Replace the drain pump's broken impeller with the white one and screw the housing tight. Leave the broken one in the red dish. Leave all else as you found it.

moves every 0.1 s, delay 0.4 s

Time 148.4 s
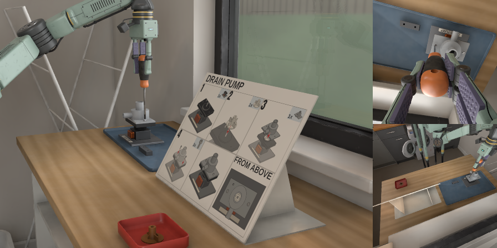C513 R465543621500600500430500572031e383520621

R500500501500440499500
R499499501500439500500e498495497
R500499501500439500500
R500500501500440500500e501503502
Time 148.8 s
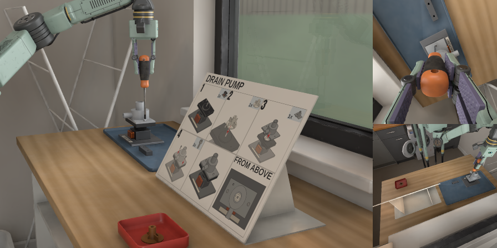C513 R465543621500600500400500492031e381516619

R499499501500439499500
R499500500500441499500e500503502
R499500500500440500500
R500501500499440500500e501501501
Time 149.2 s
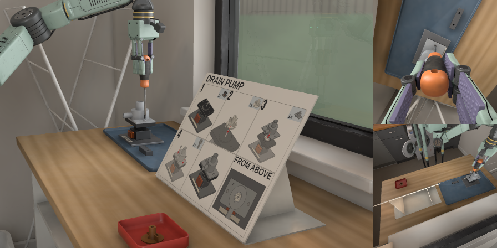C513 R465543622500600500443500418031e380512617

R500499501500439500500e499500500
R499500500500441499500e500501501
R499500500500441500500e499499499
R499500499499439500500e500502501
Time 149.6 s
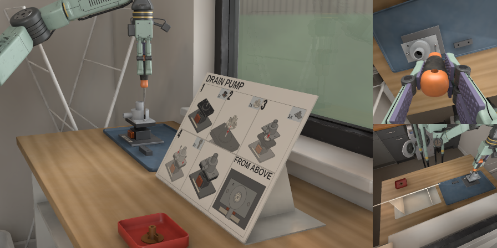C513 R465544622500600501527500404031e380512617

R500499499500440500500e500500500
R500500499500440500500e500502501
R500500499500444500500e499502501
R500503500500468500500
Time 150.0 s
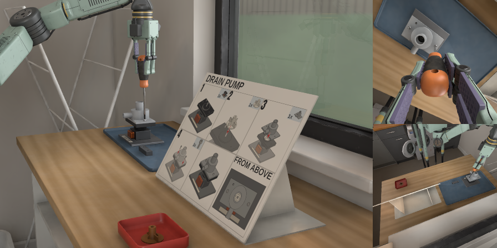C513 R465543622500600500591500459031e379512617

R500505501500498500500
R500504500500528500500
R500502500500549500500
R500502501500558500500
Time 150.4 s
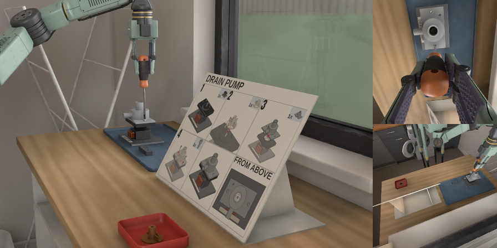C513 R465544622500600500593500537031e380513618

R501502501500560500500e503510504
R501502501500562500500
R501502501500562500500
R501502501500561500500
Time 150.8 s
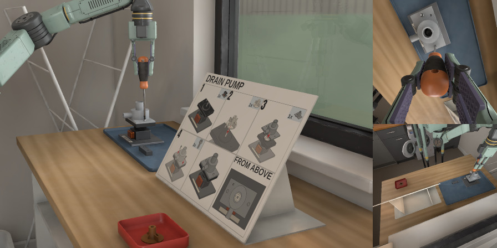C513 R465544622500600501600500492031e380515619

R501502500500561500500
R501502500500561500500e501503502
R501502500500562500500
R500502500500560500500
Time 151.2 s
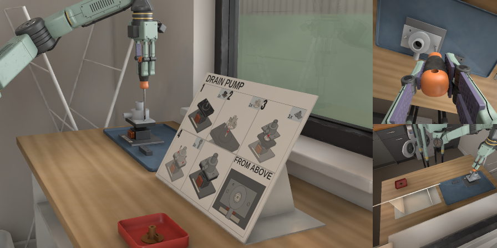C513 R465544622500600500557500418031e382519621

R501502500500561500500e499499499
R501502500500562501500
R500502500500560500500
R500502500501561500500e498498500
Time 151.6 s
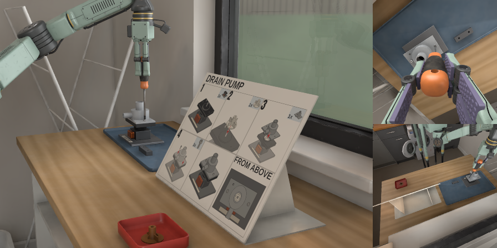C513 R465544622501600500474500403031e383522622

R500502500500561500500
R500502500500560500500e500502501
R500502500501561500500e498498500
R500502500500561500500
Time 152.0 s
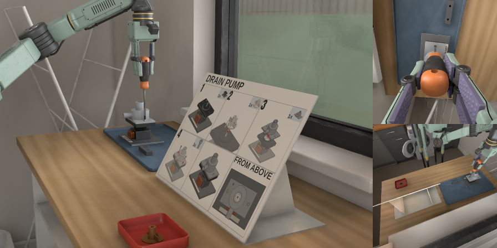C513 R465544622500600500409500459031e384523622

R500502500500560500500e500503502
R500502500501560500500e498498500
R500502500500556500500
R500502500500537500500
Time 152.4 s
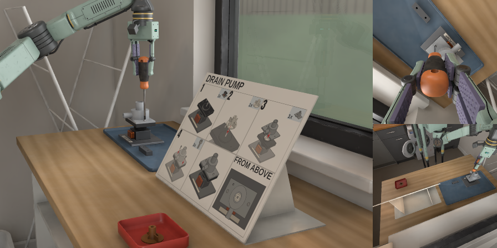C513 R465545621500600500410500544031e383522622

hold
hold
hold
R500499500500496500500
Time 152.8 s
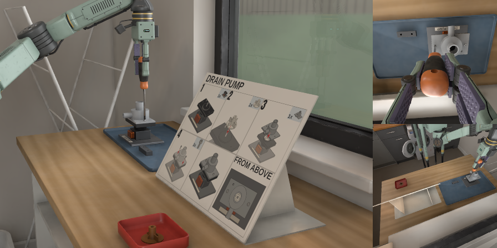C513 R465545621500600500471500596031e383522622

R501497500500488500500
R501496500500469500500
R500497500500451499500
R500499500500442499500e492486496
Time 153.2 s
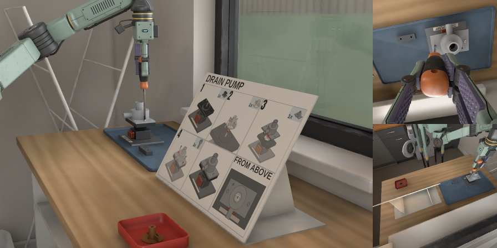C513 R465545621500600500475500597031e384523622

R500500501499441499500
R501499500499440499500
R500499501500440499500
R500499501500440500500
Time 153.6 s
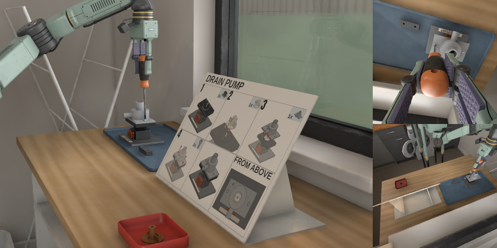C513 R465544621500600501430500571031e383520621

R500500500499440500500e498492495
R500500500499439500500e499496497
R500500501500440499500e500500500
R500499501500440499500e500500501
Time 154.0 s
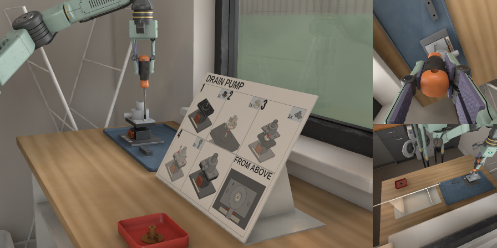C513 R465544622501600501400501493031e380514619

R500500501500441500500e499498499
R500500500500440500500e500499500
R499500500500440500500e500500500
R499500500500441500500e500502501
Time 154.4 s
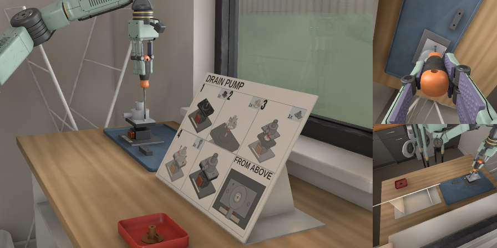C513 R465544622501600500443501418031e380512617

R499500500500441499500e499500500
R500499500500439499500e500501501
R499499500499438500500
R499500500499439500500e500500500
